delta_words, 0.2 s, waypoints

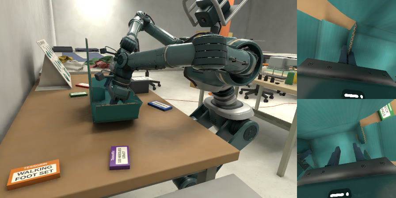R -178 227 847, -44 89 -12, -33 -4 94, 40. L -136 290 672, -31 94 -11, -33 0 94, 2. Base. Camera 319, 1 31 95, 100 -4 0

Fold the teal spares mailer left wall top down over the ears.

R right 17 up 19 away 40 tipnear 3 tipleft 5 open 6 L down 8 near 2 tipright 1 close 2 B500500500
